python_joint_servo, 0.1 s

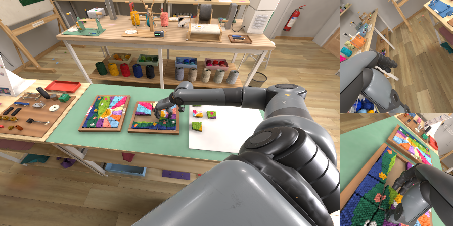R joints 27 74 -49 111 78 -38 -15, 530 -250 43, 0 0 -100, 64 77 0, 43, tips 17 16 124, 26 76 124, 6 75 124, -14 43 56. L joints -14 107 14 123 68 -89 102, 483 477 308, 0 1 -100, -39 -92 0, 96, tips 17 13 122, 29 -106 123, 6 -107 125, -18 -107 121. Torso joints 683. Base. Head -31 50. Camera 115 -39 633, 54 -33 -77, -52 -85 0
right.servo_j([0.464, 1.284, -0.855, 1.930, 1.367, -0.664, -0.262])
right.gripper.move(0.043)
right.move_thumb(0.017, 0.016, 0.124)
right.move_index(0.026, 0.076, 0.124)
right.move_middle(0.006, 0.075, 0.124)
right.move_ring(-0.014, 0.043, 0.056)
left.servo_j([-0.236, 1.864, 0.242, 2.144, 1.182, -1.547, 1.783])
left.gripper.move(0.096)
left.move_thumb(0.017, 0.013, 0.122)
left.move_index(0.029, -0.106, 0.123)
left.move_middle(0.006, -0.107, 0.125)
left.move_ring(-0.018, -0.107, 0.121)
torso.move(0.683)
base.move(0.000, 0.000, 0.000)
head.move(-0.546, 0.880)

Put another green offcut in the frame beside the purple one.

right.servo_j([0.463, 1.285, -0.855, 1.930, 1.366, -0.663, -0.262])
right.gripper.move(0.028)
right.move_thumb(0.018, 0.027, 0.122)
right.move_index(0.025, 0.070, 0.124)
right.move_middle(0.006, 0.071, 0.123)
right.move_ring(-0.013, 0.043, 0.056)
left.servo_j([-0.236, 1.864, 0.243, 2.145, 1.181, -1.548, 1.783])
